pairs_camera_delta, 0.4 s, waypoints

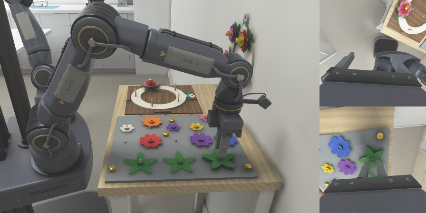R 167 114 681, -2 88 47, 6 47 -88, 23. L -265 -335 1107, -1 89 46, 37 44 -82, 110. Base. Camera 473, 1 -89 -47

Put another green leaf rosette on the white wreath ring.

R: position x=+0 y=+20 z=+12 rotation rx=-0.1 ry=+0.0 rz=+0.0 | L: position x=+0 y=+0 z=+0 rotation rx=-0.1 ry=+0.0 rz=+0.0
